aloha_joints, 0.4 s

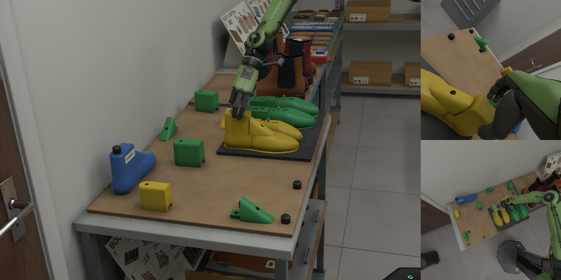R joints -48 101 88 10 64, 446 -522 146, 18 -25 -95, 83 56 0, 54, tips 15 12 124, 24 81 125, 6 82 125, -10 40 66. Torso joints 826. Base. Camera 1468 648 746, -56 -72 -41, -77 63 -7
[-0.843, 1.768, 1.531, 0.178, 1.117, 0.56, 0.015, 0.012, 0.124, 0.024, 0.081, 0.125, 0.006, 0.082, 0.125, -0.010, 0.040, 0.066, 0.826, 0.000, 0.000, 0.000]

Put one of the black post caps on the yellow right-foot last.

[-0.846, 1.767, 1.531, 0.175, 1.115, 0.56, 0.015, 0.012, 0.124, 0.024, 0.081, 0.125, 0.006, 0.081, 0.125, -0.010, 0.041, 0.066, 0.855, 0.000, 0.000, 0.000]
